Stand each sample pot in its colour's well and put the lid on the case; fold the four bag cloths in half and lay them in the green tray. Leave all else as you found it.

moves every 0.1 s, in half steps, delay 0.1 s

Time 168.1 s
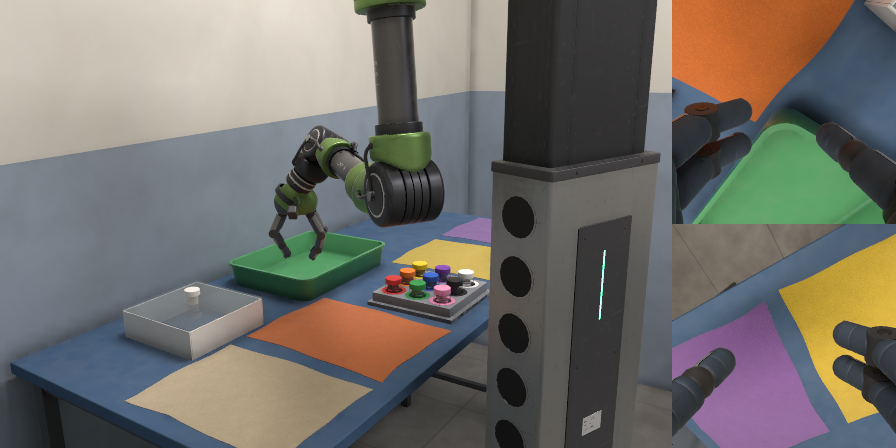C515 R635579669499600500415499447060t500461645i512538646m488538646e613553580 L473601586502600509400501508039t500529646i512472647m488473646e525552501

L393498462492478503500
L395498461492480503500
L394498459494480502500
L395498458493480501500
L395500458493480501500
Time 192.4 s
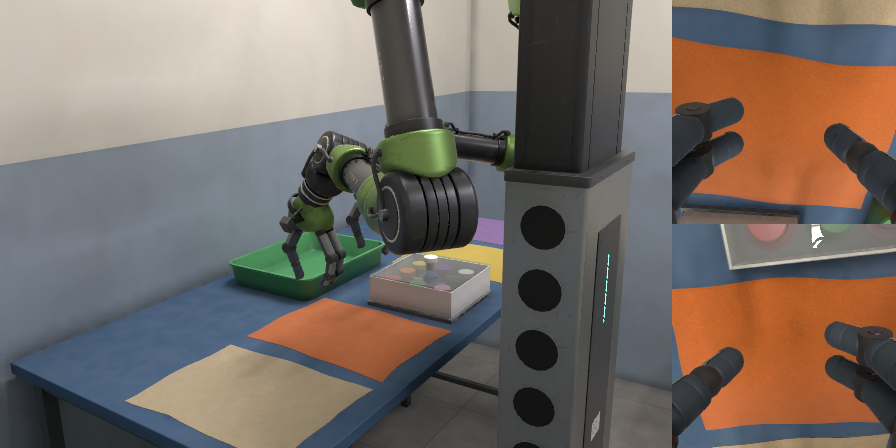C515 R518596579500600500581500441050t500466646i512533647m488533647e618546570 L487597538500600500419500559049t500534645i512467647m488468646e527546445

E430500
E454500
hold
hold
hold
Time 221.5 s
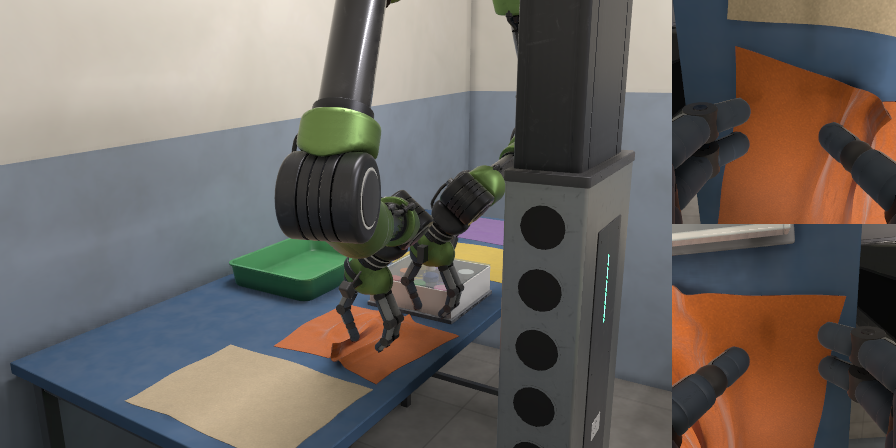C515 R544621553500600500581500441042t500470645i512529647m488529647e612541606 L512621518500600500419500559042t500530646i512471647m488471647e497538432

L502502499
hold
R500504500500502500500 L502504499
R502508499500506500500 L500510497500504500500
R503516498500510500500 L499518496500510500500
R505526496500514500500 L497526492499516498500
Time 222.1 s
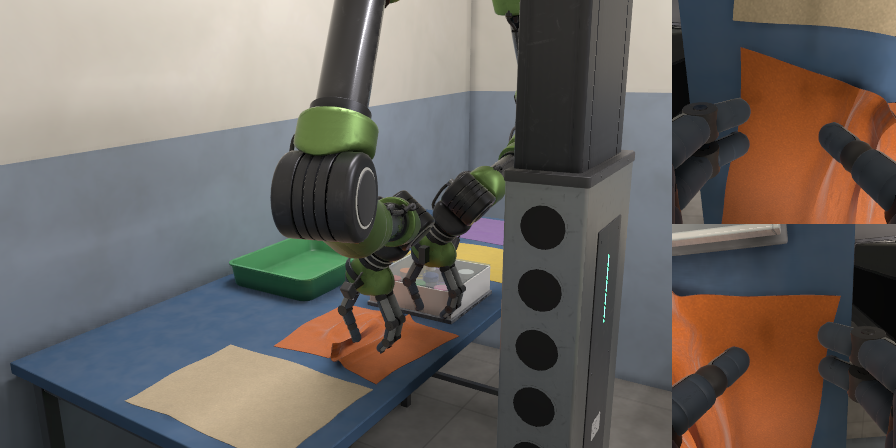C515 R545621553500600500580500440042t500470645i512529647m488529647e611541606 L512621518500600500420500560042t500530646i512471647m488471647e497538432

R508534497502516499500 L497532490499520498500
R508538497500514500500 L499538491500518500500
R505538496500510500500 L500540493500512500500
R502534499500506500500 L500536497502506499500
R500528500 L499530498
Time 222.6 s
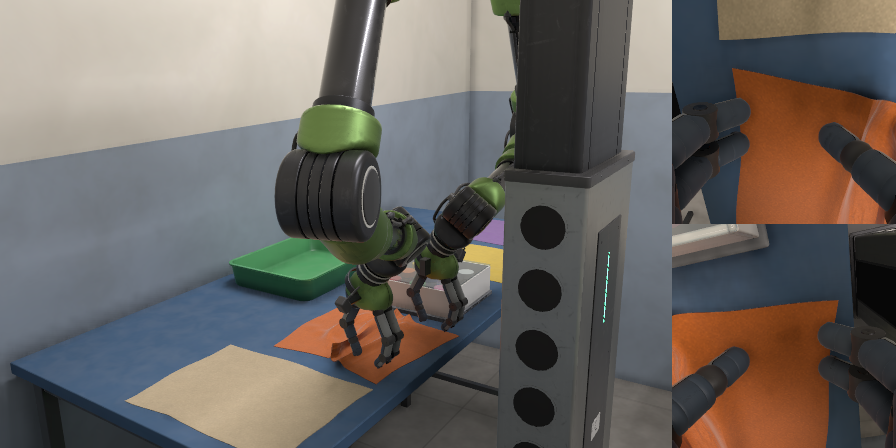C515 R546629552500600500574500432042t500470645i512529647m488529647e607543604 L512629516500600499428501569042t500530646i512471647m488471647e498538431

R500520500 L499518498500502500500
L500510500
hold
hold
hold
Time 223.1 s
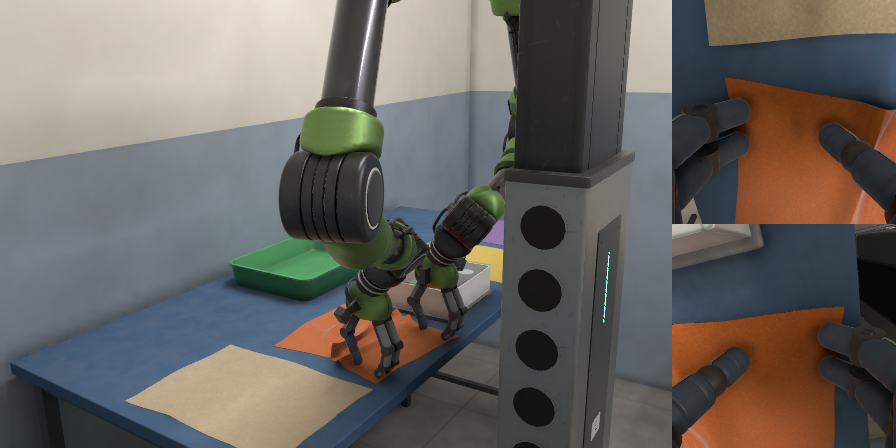C515 R546632552500600500573500432042t500470645i512529647m488529647e607543603 L512632516501600499429501570042t500530646i512471647m488471647e499538431

hold
L500504500
R501504502 L500506500
R501506502 L500508500
R500508500 L500508500
R500508500
R500508500 L500508500
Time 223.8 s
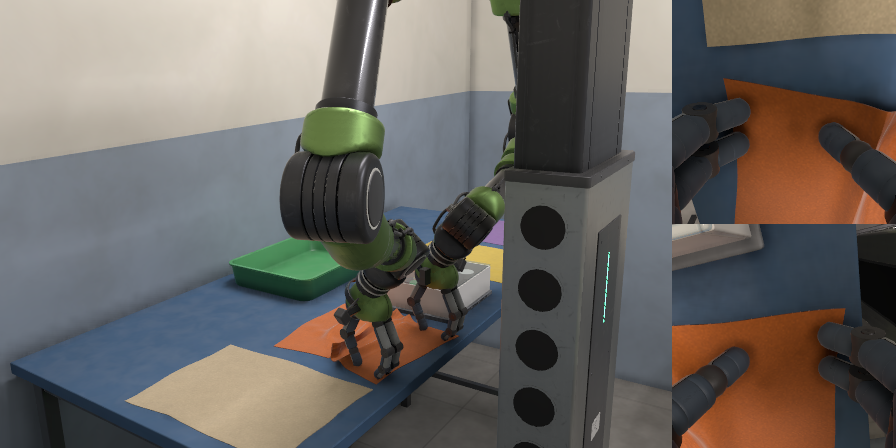C515 R546632552500600500573500432042t500470645i512529647m488529647e607543603 L511632516501600499429501570042t500530646i512471647m488471647e499538431

hold
Lt500499500
hold
Rt500501500m500501500
hold
Rt500504500i500496500m500496500 Lt500495500i500504500m500504500
Rt500504500i500495500 L500506500i500505500m500505500
R500506500t500504500m500495500
Rt500504500i500495500m500495500 L500506500t500494500i500505500m500505500
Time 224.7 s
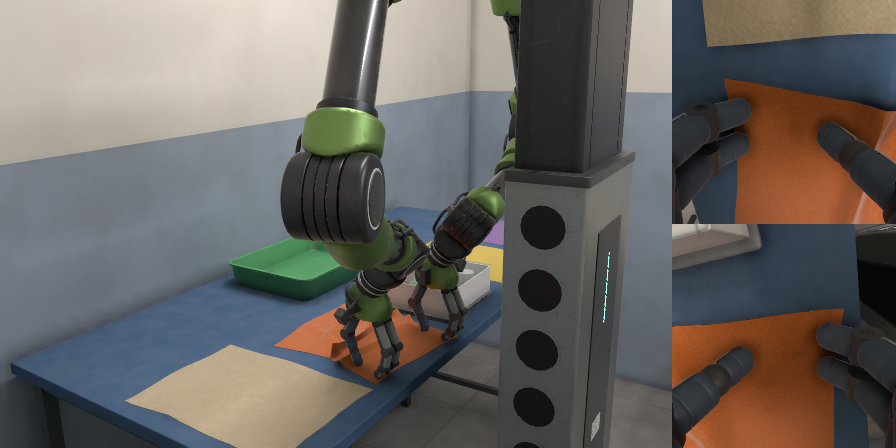C515 R546632552501600499573499432037t500473645i512528646m488528646e607543603 L512632516501600499429501570039t500529646i512472647m488472647e499538431

Rt500504500m500495500 Lt500494500i500505500m500505500
Rt500504500i500495500m500495500 Lt500494500i500505500m500506500
Rt500504500i500499500 Lt500494500i500506500
R498506501t500504500m500499500 L500506500t500493499m500506499
Rt500504501 Lt500493499i500506499m500502499
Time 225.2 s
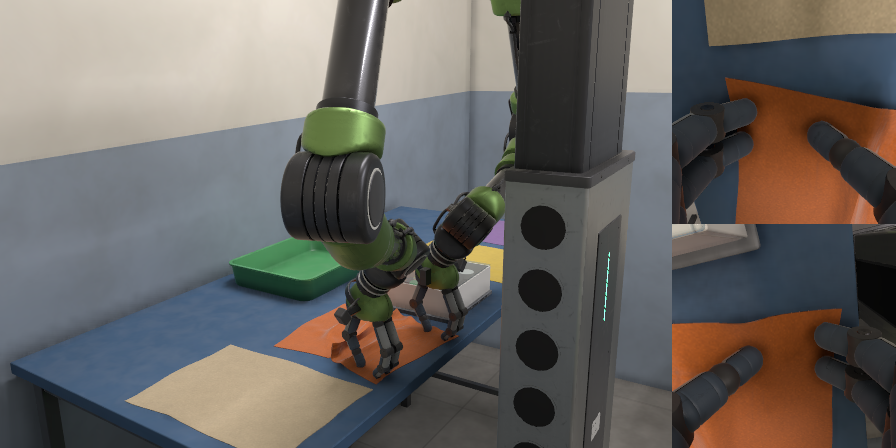C515 R546632552501600499573499432031t500479645i512527647m488527647e607543603 L512632516501600499429501570031t500523646i512475647m488474647e499538431

Rt500504501 L498506501t500493499i500507499
Rt500505500 Lt500494500i500502500
Rt500506500 Lt500495500
Rt500507500 Lt500495500
Rt500506500i500499500m500499500 Lt500494499
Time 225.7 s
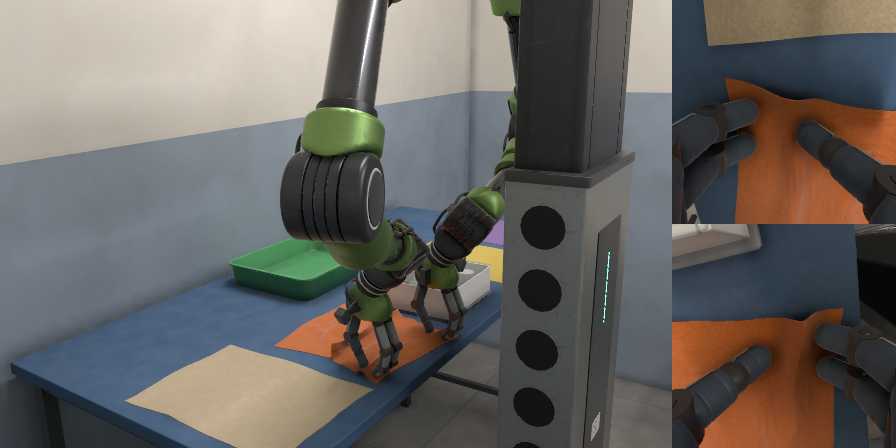C515 R546632552500600500573500432026t500485646i512527647m488528647e607543603 L512632516501600499428501570023t500516646i512476647m488476646e499538431

R500506500t500507499 Lt500494497i500506498m500504499
Rt500508499 Lt500485493i500514496m500511497
Rt500508499 Lt500479489i500520493m500518495
Rt500507499 Lt500481490i500517494m500516495
Rt500506500 L500504500i500513495m500512496
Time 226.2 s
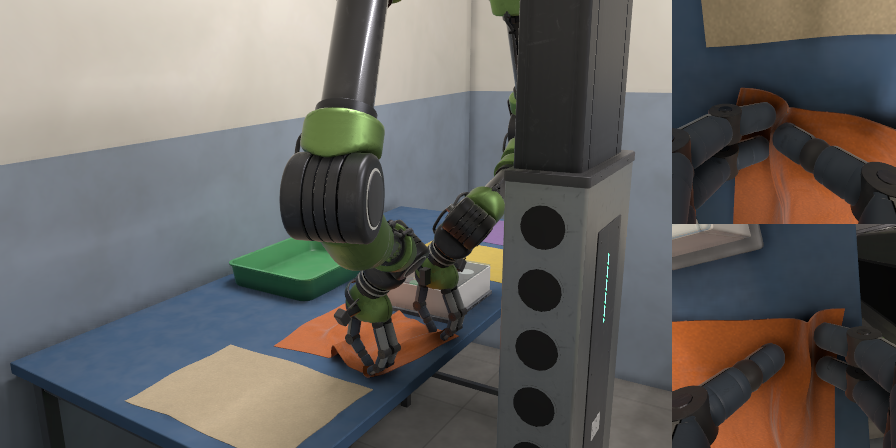C515 R546632552500600500573500432017t500493646i512526647m488527647e607543604 L511632516501600499428501570000t500502640i512487644m488486644e499538432

R500506500t500502500m500499500 Lt500487494i500513496
Rt500509495i500492498m500491498 L500506500
R500508500t500517490i500484496m500484496 L500506500t500487493
Rt500521486i500480493m500479493 L500508500t500486493i500514495m500512496
Rt500516490i500484495
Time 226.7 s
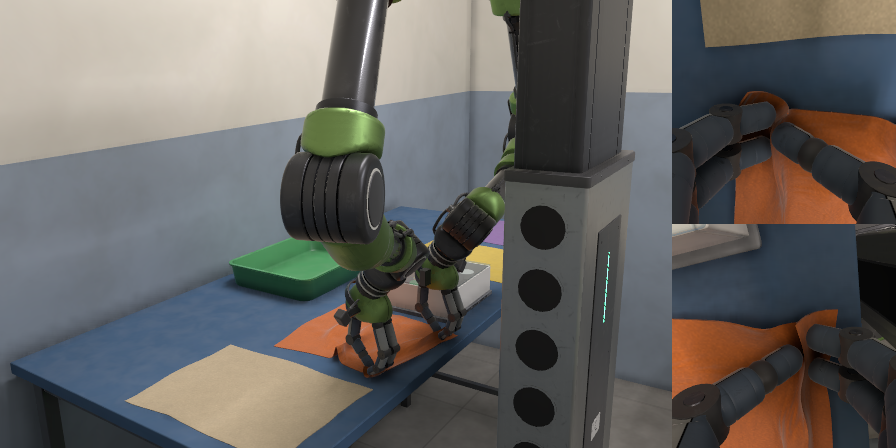C515 R546632552500600500573499432000t500503641i512520645m488520645e607543603 L511633516500600499429501570000t500501641i512487645m488487644e499538432

Ri500484495m500484495 L500506500
Lt500486492i500515494
hold
hold
hold
hold
R501508502
hold
R500506503 L502506499
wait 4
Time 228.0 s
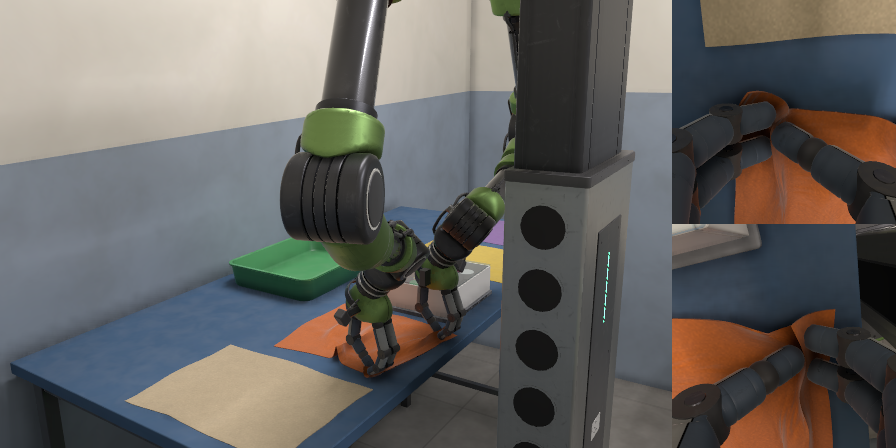C515 R546632552500600499573499432000t500503642i512520645m488520645e607543603 L511633516500600499429501570000t500501641i512487645m488487645e499538432

hold
R501502502 L500502500
R501488502e499484498 L500488500e500482500
R500470500e499466498 L500470500e499464498
R500454500t500515490i500486495m500485495e500452500 L502452499m500512495e499450498
R500448500e500448500 L500448497e498446497
R500452500e500448500 L500452500t500487492m500512495e499448498
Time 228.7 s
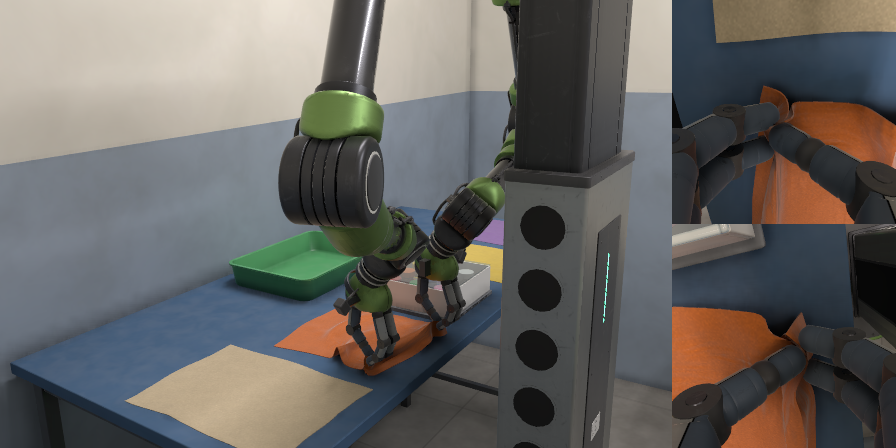C515 R546626552500600500573500432000t500504641i512517645m488518645e607539603 L512626516501600499429501570000t500500641i512489644m488488644e499534432

R500464500e499456498 L500466500i500513495e501456502
L500484500
hold
R501502502 L500500500
Lt500486492
hold
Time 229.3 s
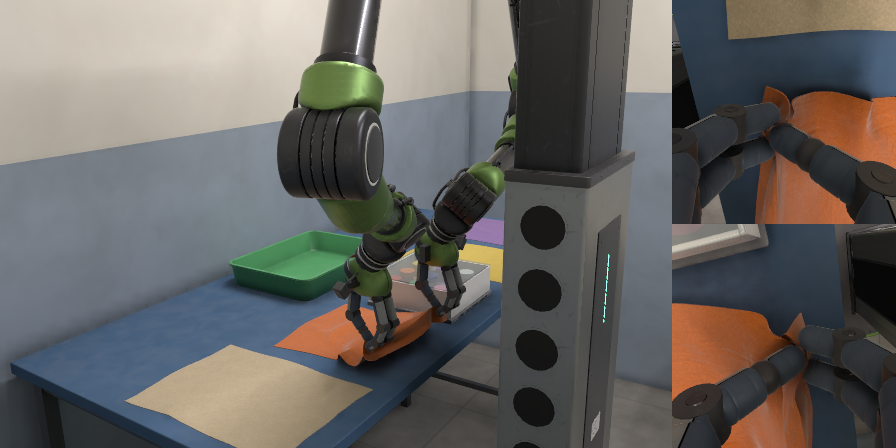C515 R546620552500600500573500432000t500504641i512517645m488518645e607531603 L511621516501600499429501570000t500500641i512489644m488488644e499526432

hold
R493490508501500502500 L494490505501498502500i500514494
R483476517502498503500 L485474513502496503500
R472460526506496505500 L477458522505494506500
R465450533508496507500 L470446527506494508500
R460444537506494508500 L467438529509494509500
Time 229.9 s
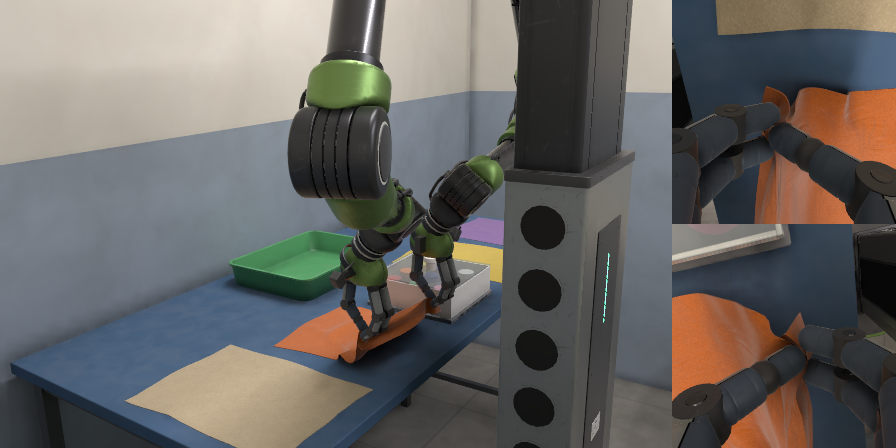C515 R542615556498600502574502433000t500504641i512517645m488518645e610530603 L509615519498600501427498568000t500500641i512489645m488488644e502526430

R457440539507494510500 L465436530509492509500
R457440539507494510500 L466436532508492511500
R457440539507494510500 L465436533508492511500
R457440539507494510500 L465436533508492511500
R458440541509494509500 L464436532507492510500
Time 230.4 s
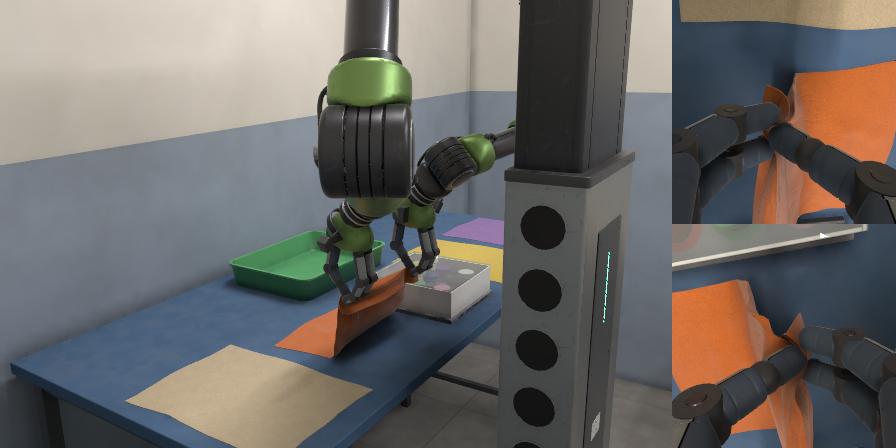C515 R533602564492599506577510436000t500504641i512517645m488518645e619528597 L501601526491599507424489563000t500500641i512489645m488488644e509525428

R458440541510494510500 L464436532507492510500
R457440539509494509500 L465436533507494510500
R457440539507494510500 L462436533507494510500
R456440537507496510500 L462438533507496510500
R456440537507498510500 L459440532507496510500
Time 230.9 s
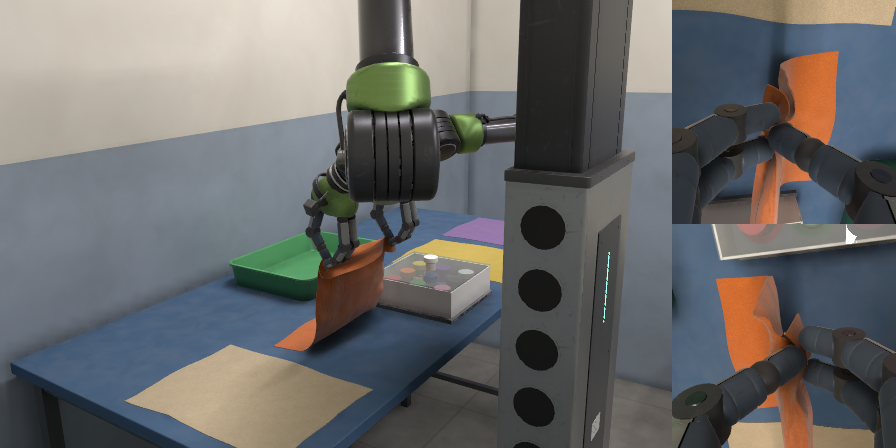C515 R523588573485598511578518441000t500504641i512517645m488518645e625528587 L493586533484598512421480559000t500500641i512489645m488488644e515527430

R454440536507498510500 L458440531507498510500
R456438535507498510500 L456440532506500508500
R456438535507500510500 L456440532506500508500
R456438535507500510500 L455440533506500508500
R455438533507500510500 L455440533507500510500
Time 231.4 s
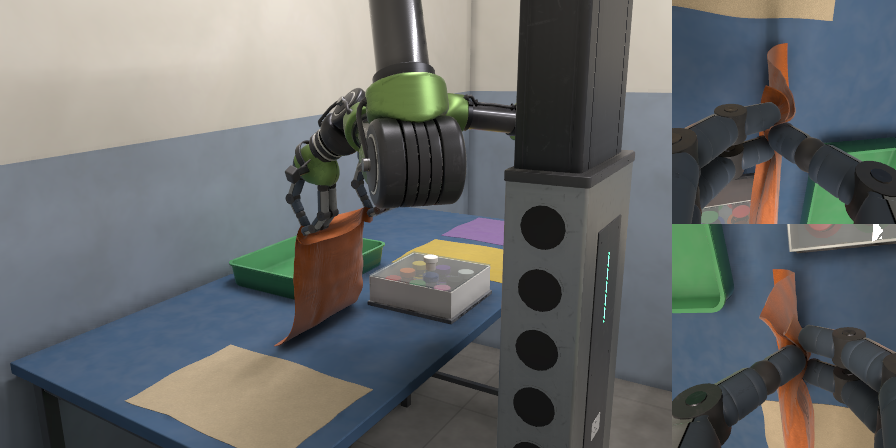C515 R513574581478596516578527443000t500504641i512517645m488518645e624530578 L483573540478596516422473557000t500500641i512489645m488488644e522530436

R455438533508500507500 L456442532507500510500
R455440533508500507500 L456442532506500508500
R453440534506500508500 L455442530506500508500
R453440534507500510500 L454440531506500508500
R454438536507500510500 L455440533506500508500
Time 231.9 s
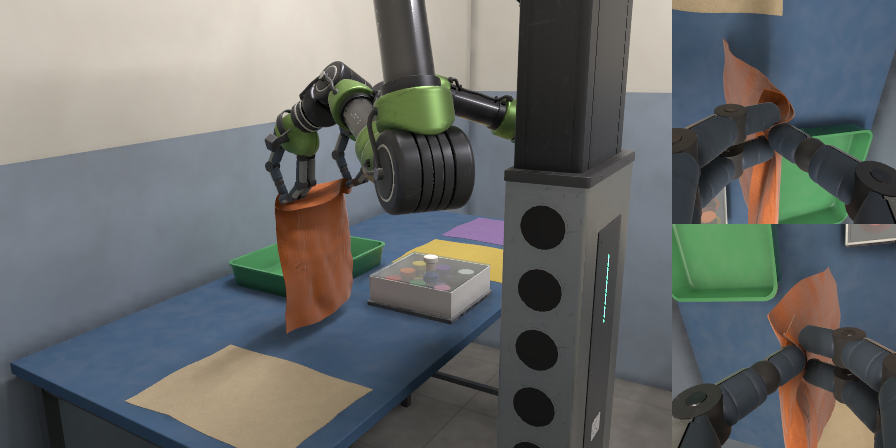C515 R503560588473594520576534444000t500504641i512517645m488518645e616534572 L473559548472594521424465555000t500500641i512489645m488488644e526534445

R455440533506500508500 L455442533506500508500
R453444534506500508500 L455448533506500508500
R450448537506500508500 L452454535505500506500
R446458542 L447464539504500505500
R443470544 L442474542502500503500
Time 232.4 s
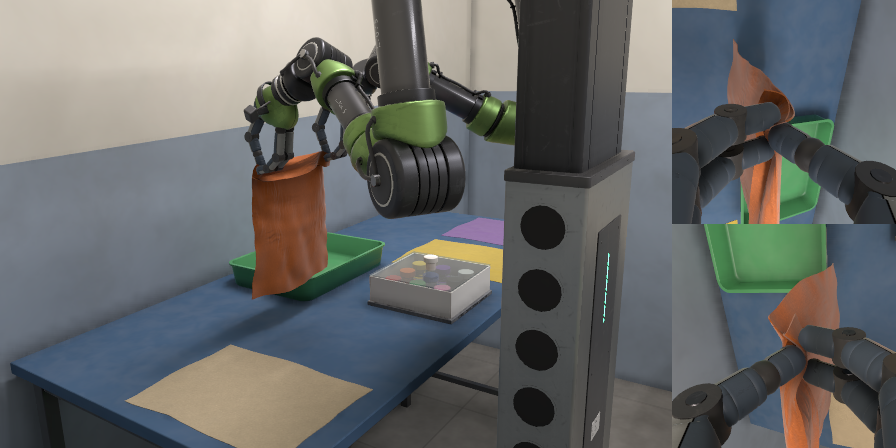C515 R492547596467591524574541446000t500504641i512517645m488518645e604538568 L463547555467591525426459554000t500500641i512489645m488488644e525538458

R437482546502500503500 L437486543
R435490547 L437492543
R439494545 L442496542
R448496541 L448496538
R458498531 L460498529
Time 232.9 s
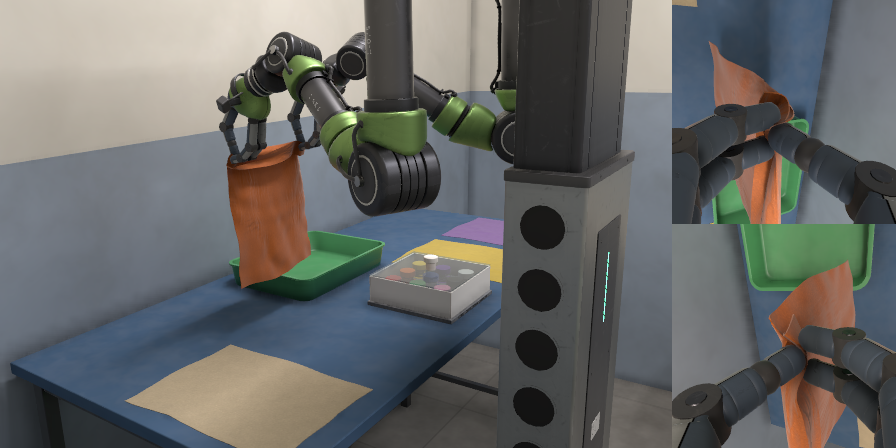C515 R478544606466591525573542446000t500504641i512517645m488518645e587541568 L450544565467591525427458554000t500500641i512489645m488488644e519541474

R470498524 L471498521
R482500513 L484498512
hold
hold
hold
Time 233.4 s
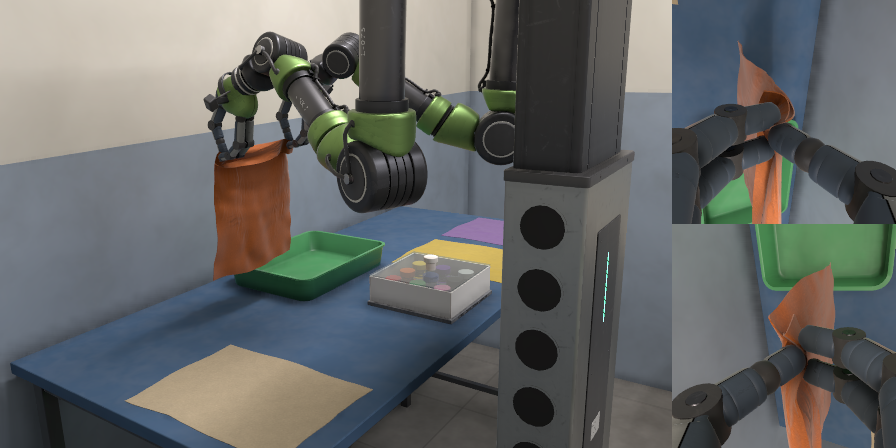C515 R473543610465590525573543446000t500504641i512517645m488518645e580541570 L444543569467591525427458554000t500500641i512489645m488488644e516541480

hold
hold
hold
hold
hold
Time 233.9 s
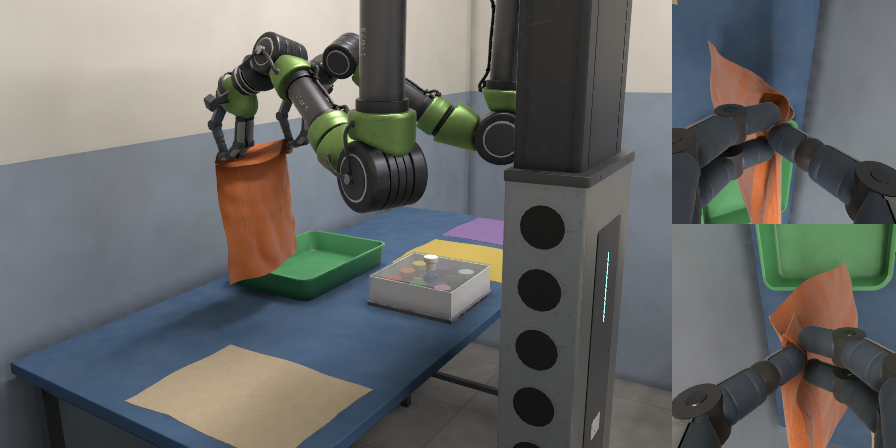C515 R473543610465590525573543446000t500504641i512517645m488518645e580541570 L444543569466591525427458553000t500500641i512489645m488488644e516541480

hold
hold
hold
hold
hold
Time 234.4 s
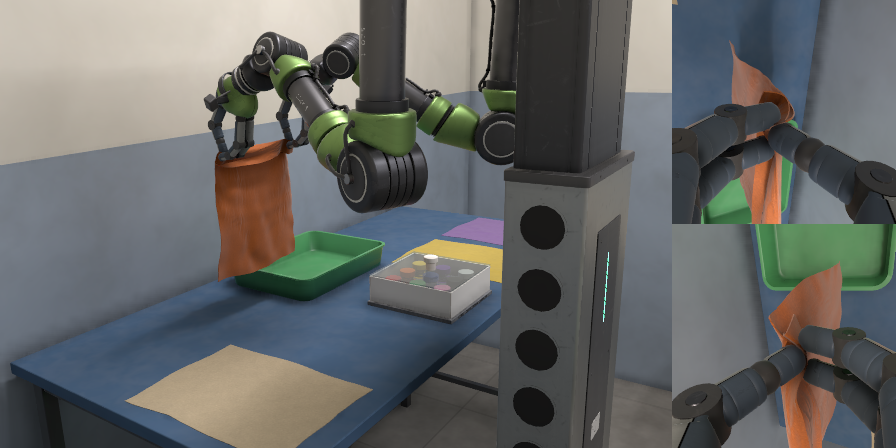C515 R473543610465590525573543446000t500504641i512517645m488518645e580541570 L444543569466591525427458553000t500500641i512489645m488488644e516541480

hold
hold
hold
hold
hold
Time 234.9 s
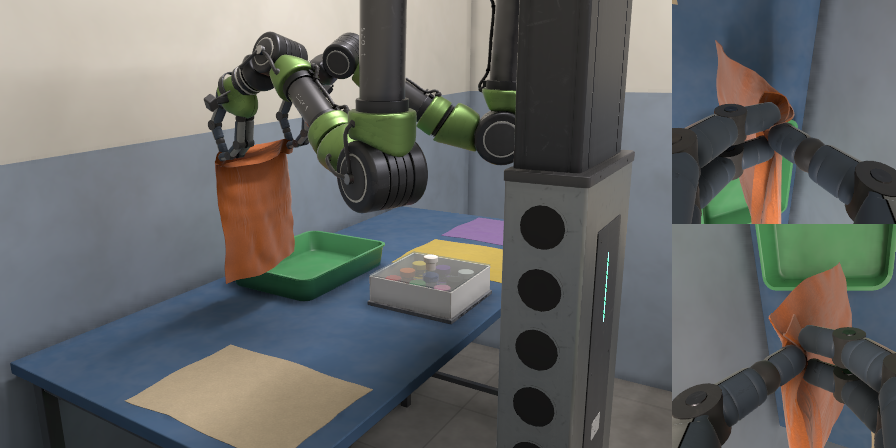C515 R473543610465590525573543446000t500504641i512517645m488518645e580541570 L444543569466591525427458553000t500500641i512489645m488488644e516541480

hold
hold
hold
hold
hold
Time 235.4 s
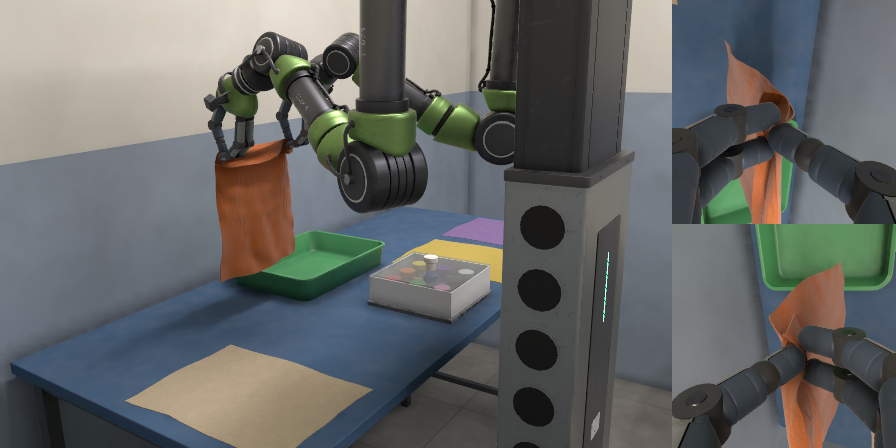C515 R473543610465590525573543446000t500504641i512517645m488518645e580541570 L444543569466591525427458553000t500500641i512489645m488488644e516541480

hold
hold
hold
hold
B500497500
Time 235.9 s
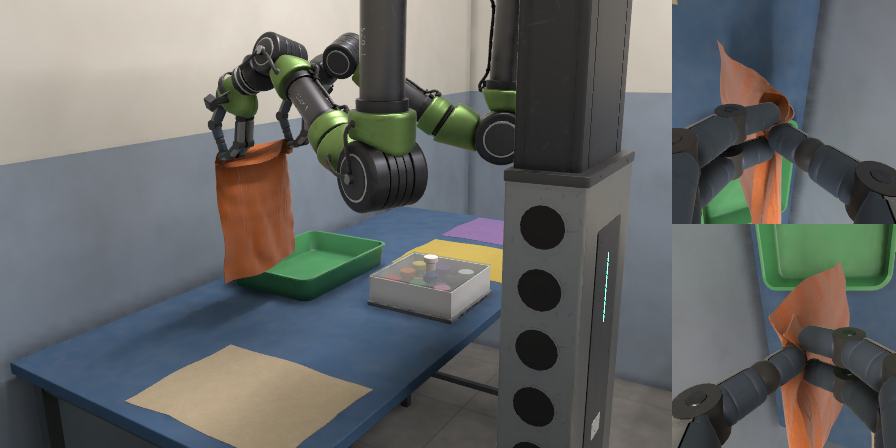C515 R473543610465590525573543446000t500504641i512517645m488518645e580541570 L444543569466591525427458553000t500500641i512489645m488488644e516541480

B500489500
B500478500
B500466500
B500456500
B500448500
